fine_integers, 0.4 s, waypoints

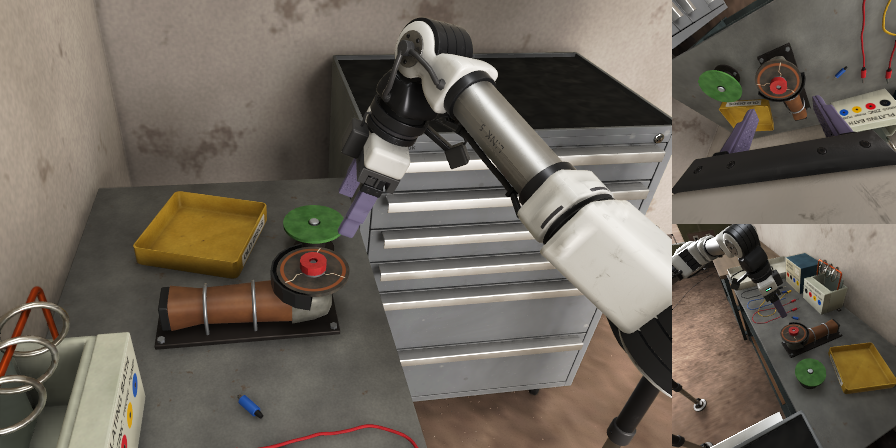R 755 -134 218, 35 -9 -93, 14 99 -5, 77. Base. Camera 862 466 625, -12 -80 -58, -99 12 4
75527,-13426,21751,1788,27723,-1040,7660,0,0,0

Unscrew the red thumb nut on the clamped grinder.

78030,-14864,17983,5604,29298,-456,6505,11,-1,0
